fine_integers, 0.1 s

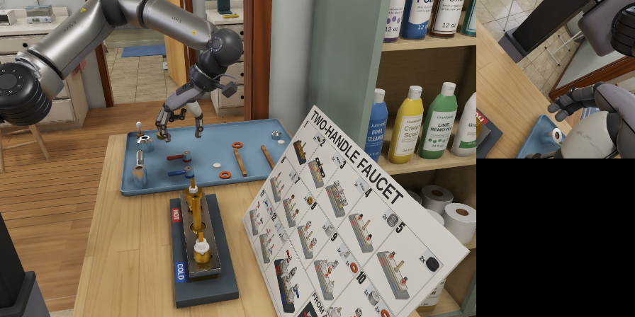R 22 -471 1075, 4 -1 -100, 5 100 -1, 50, tips 12 8 105, 20 71 105, 5 71 105, -9 34 55. Base. Camera -715 -450 1438, 85 -16 -50, -19 -98 -1
2192,-47085,107517,745,31001,-99,5013,1224,800,10455,2024,7066,10527,547,7080,10537,-870,3355,5538,0,0,0

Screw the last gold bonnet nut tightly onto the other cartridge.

10442,-45980,104648,-597,30565,-44,5072,1237,766,10456,2021,7088,10527,543,7137,10539,-876,3431,5485,29,-1,2
